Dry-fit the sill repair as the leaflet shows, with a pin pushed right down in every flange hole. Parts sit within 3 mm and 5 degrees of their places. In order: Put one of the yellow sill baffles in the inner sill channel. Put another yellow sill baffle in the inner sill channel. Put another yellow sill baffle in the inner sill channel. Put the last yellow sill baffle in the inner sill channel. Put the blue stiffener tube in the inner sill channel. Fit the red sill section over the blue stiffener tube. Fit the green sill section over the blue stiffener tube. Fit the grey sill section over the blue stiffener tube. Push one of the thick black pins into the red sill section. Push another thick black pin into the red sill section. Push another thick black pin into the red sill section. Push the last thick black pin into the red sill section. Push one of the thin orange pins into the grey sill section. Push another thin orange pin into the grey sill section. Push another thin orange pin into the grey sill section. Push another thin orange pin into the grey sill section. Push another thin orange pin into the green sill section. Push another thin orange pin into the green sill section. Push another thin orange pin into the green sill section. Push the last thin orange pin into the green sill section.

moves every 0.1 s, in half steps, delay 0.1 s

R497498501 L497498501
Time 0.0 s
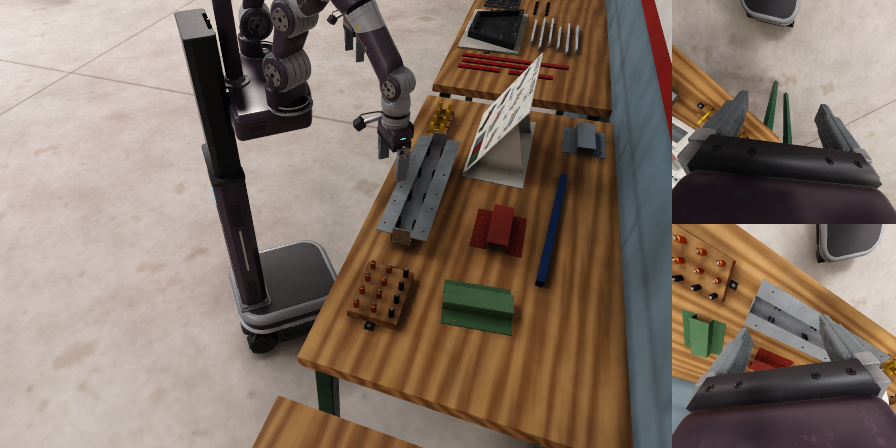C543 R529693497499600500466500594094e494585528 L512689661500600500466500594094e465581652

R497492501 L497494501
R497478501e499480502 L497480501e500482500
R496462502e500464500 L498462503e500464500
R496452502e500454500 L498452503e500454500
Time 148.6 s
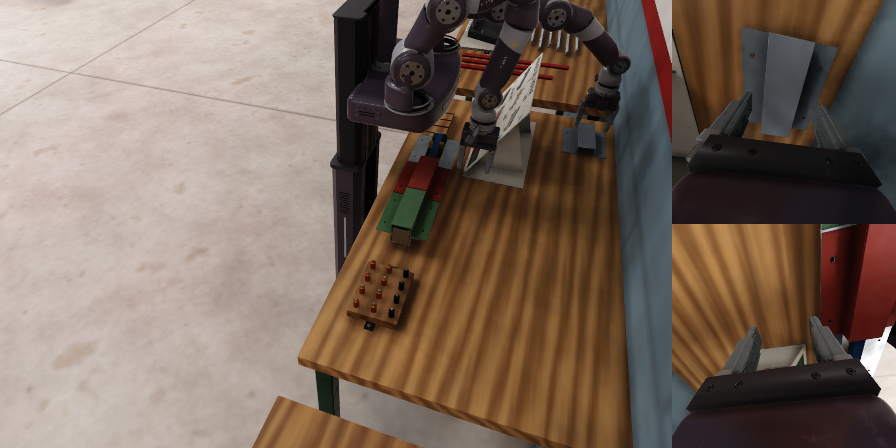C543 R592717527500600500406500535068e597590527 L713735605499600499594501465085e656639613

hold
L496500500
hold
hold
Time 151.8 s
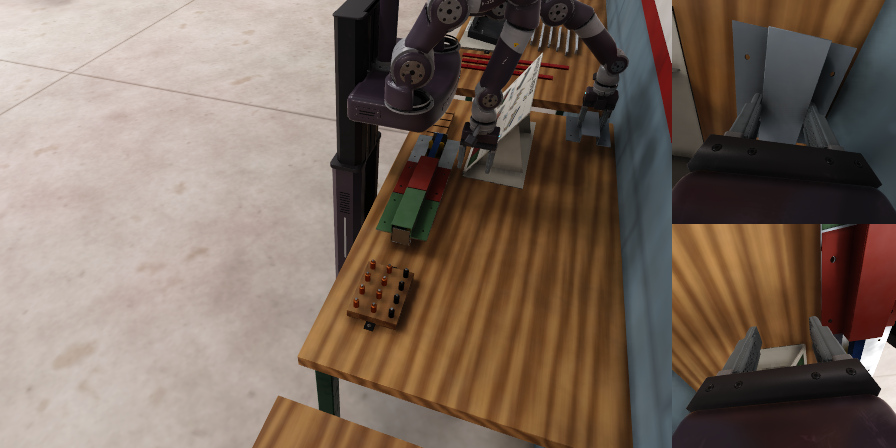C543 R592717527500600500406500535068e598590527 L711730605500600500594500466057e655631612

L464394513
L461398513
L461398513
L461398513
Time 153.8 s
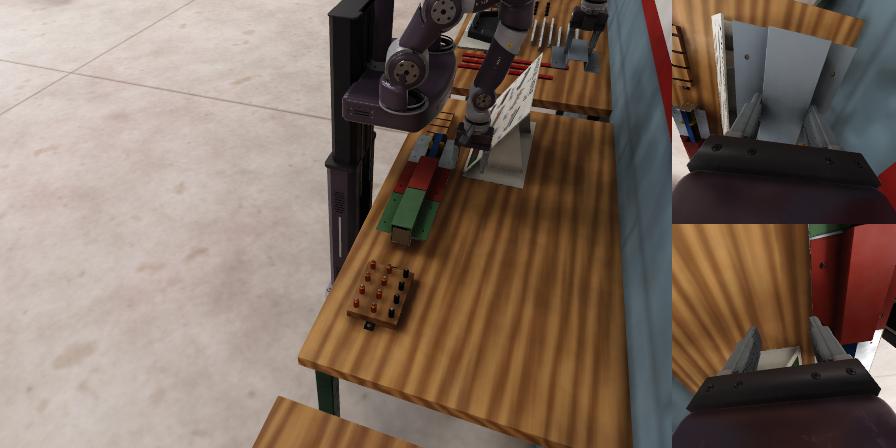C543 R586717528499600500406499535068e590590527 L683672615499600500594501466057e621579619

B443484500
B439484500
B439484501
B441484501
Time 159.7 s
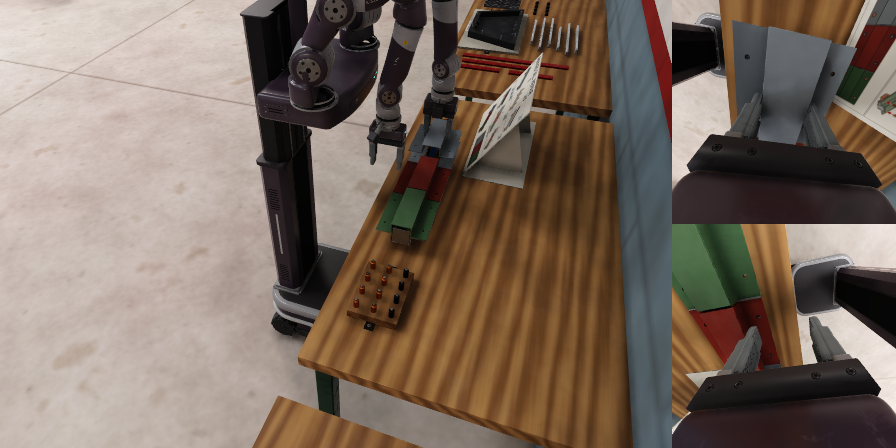C543 R530717534500600500406500535068e536590533 L574720574500600500593500464057e559596588

L497522501
L497528501
L496530502
L499526502
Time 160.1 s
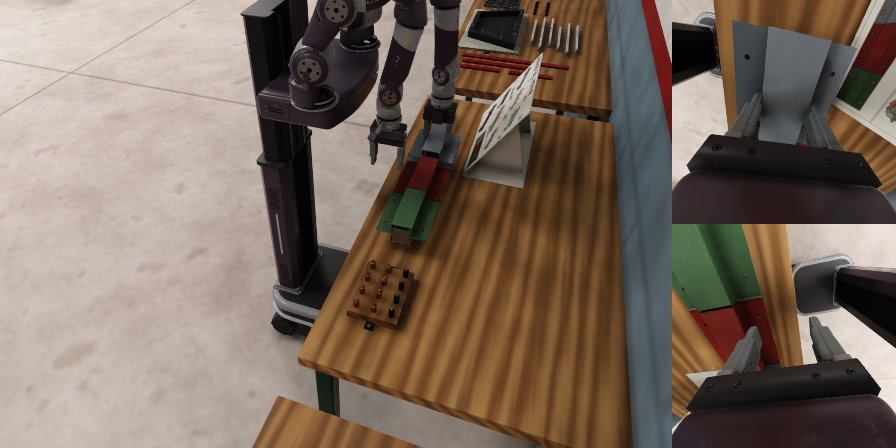C543 R530717534500600500406500535068e536590533 L575725574500600500593500464057e561600586

L499516502
hold
hold
hold
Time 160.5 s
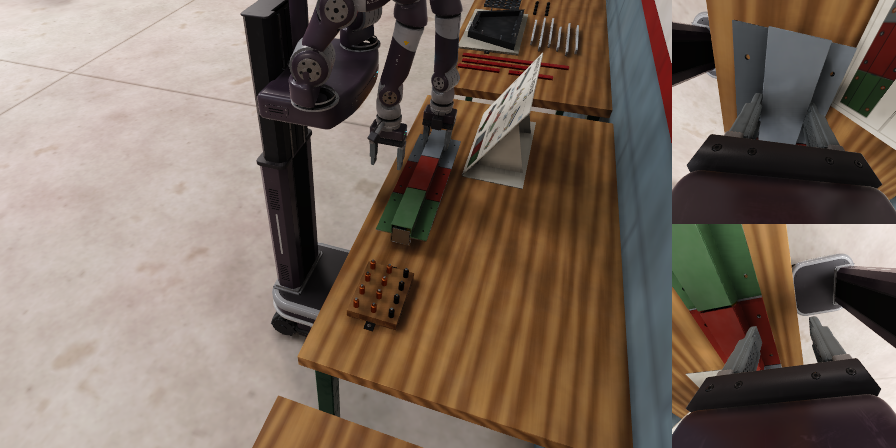C543 R530717534500600500406500535068e536590533 L575729574500600500593500464057e562604585

hold
L499498502500500500511
hold
hold
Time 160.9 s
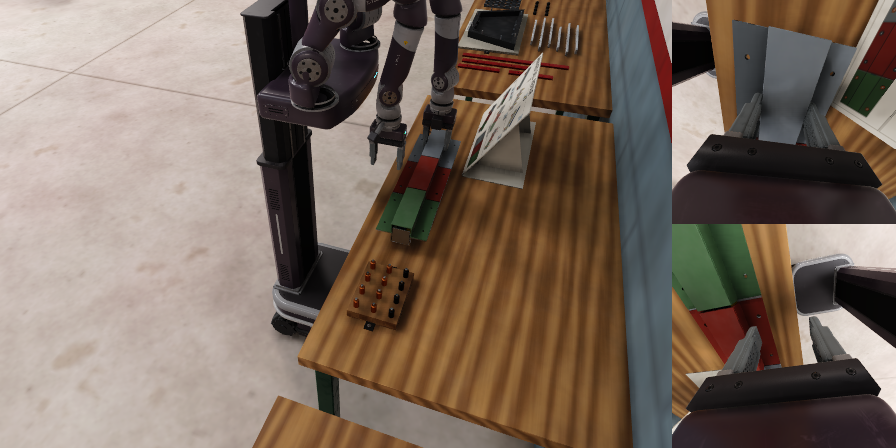C543 R530717534500600500406500535068e536590533 L575729574500600500593500464068e562604585

hold
R499500487500508500497 L497486501
R500502462500522500500 L498464503
R503504428500538500493 L501444524
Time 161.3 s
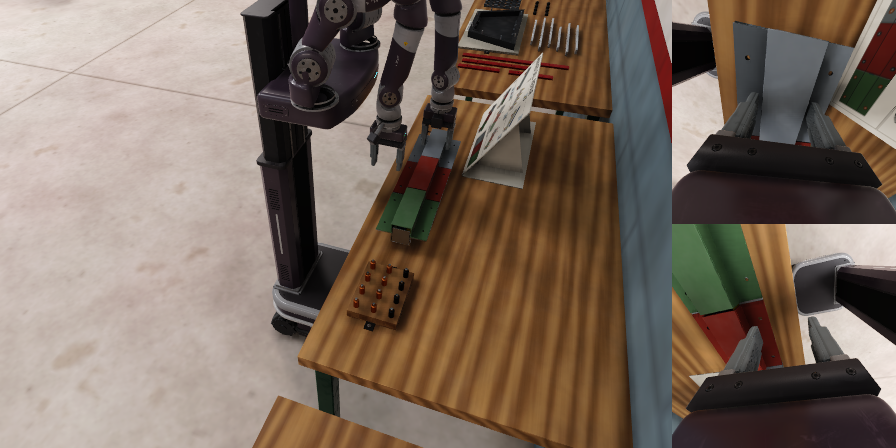C543 R530717531500600500408500539065e535590532 L575727574500600500593500464068e562603586

R507506396500554500500 L506432558
R507506377498566499494 L509442591
R507506369497572501500 L511466613
R509506369497572501493 L513486626
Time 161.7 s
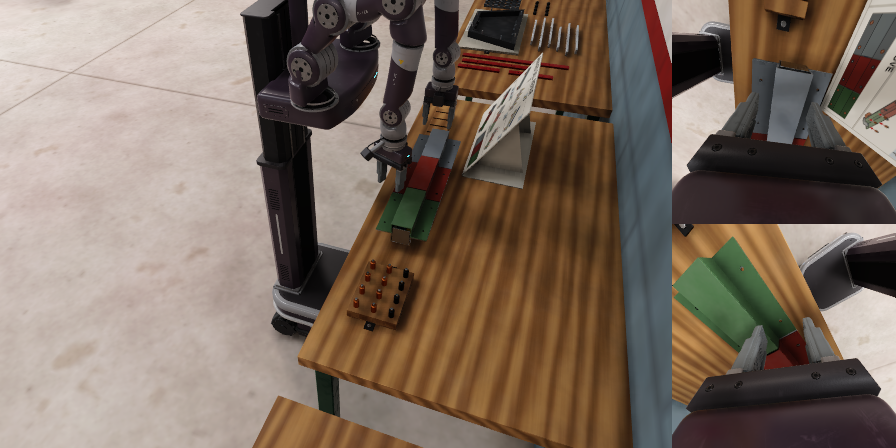C543 R531719509500600501431499573052e531591513 L576715588500600499593500464068e560591597

R510508372498570499500 L515494630
R512510373498570499493 L514498627
R507510369498572499500 L514500627
R506508367498572499494 L514500627
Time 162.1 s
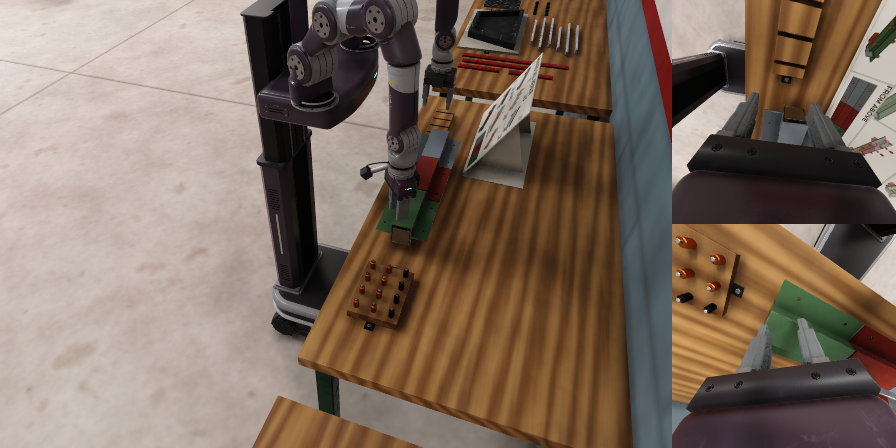C543 R534721481500600501477499597038e524595495 L580714615500600499593500464068e566588616

R506506367498572499500 L513498626
R506514381497564501496 L513498607
R505524406497552501500 L508498581
R503536438497534501500 L504500550
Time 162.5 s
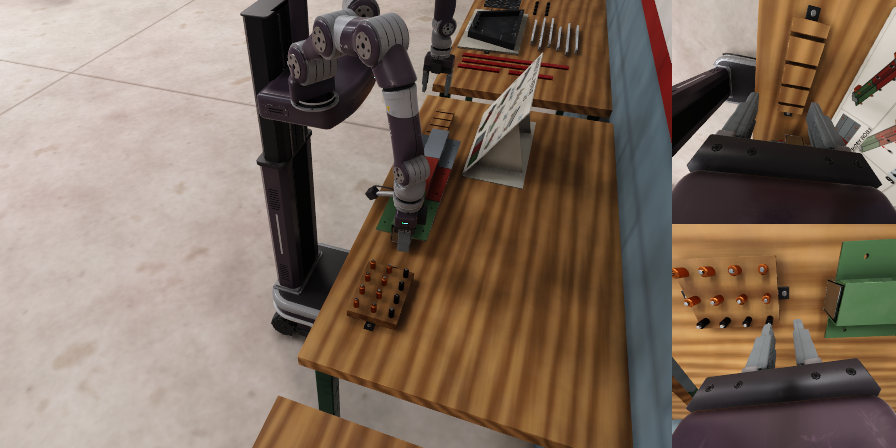C543 R535724455500600501526499597028e518603483 L583714639500600499593500464068e568588635

R502544471 L502500523
R501538491498504499500
hold
hold
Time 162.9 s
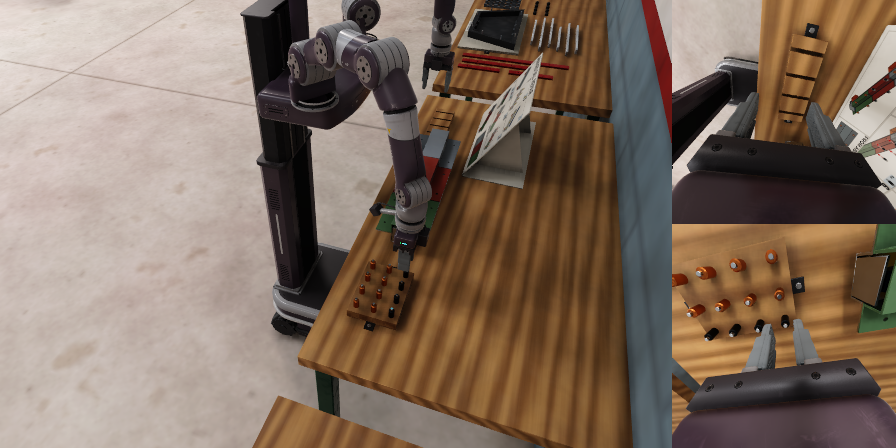C543 R536732449500600501536499593028e519613478 L583714643500600500593500464068e568589640

R499496502
R499498502
hold
hold
R502528501
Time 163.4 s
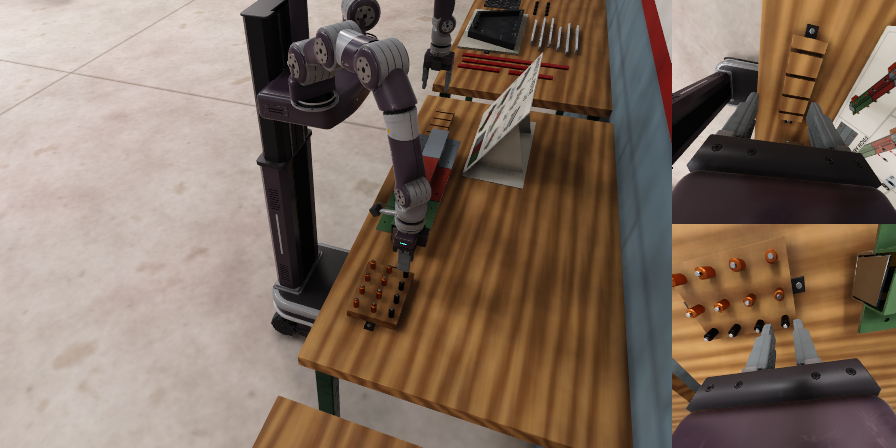C543 R536732449500600500536500593028e519613478 L583714643500600500593500464068e568589640

R503552502499500502495
R502548504
R501526503498500499500
R499510502
